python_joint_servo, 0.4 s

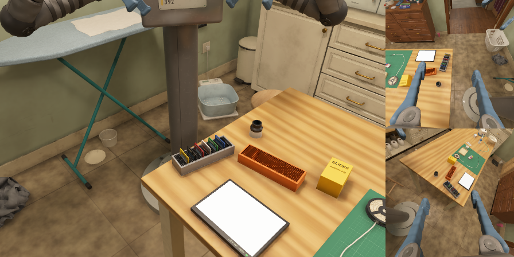R joints 61 55 -17 142 -122 113 -41, 396 -162 400, 47 55 -69, 88 -27 39, 113. L joints 54 50 -11 144 -127 113 -25, 398 150 396, 49 -60 -63, -85 -49 -20, 124. Camera 1285 -156 669, -77 12 -62, 16 99 -1
right.servo_j([1.070, 0.957, -0.295, 2.473, -2.131, 1.966, -0.715])
right.gripper.move(0.113)
left.servo_j([0.950, 0.875, -0.193, 2.510, -2.212, 1.976, -0.439])
left.gripper.move(0.124)

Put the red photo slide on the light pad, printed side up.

right.servo_j([1.069, 0.835, -0.441, 2.335, -2.254, 2.019, -0.416])
right.gripper.move(0.067)
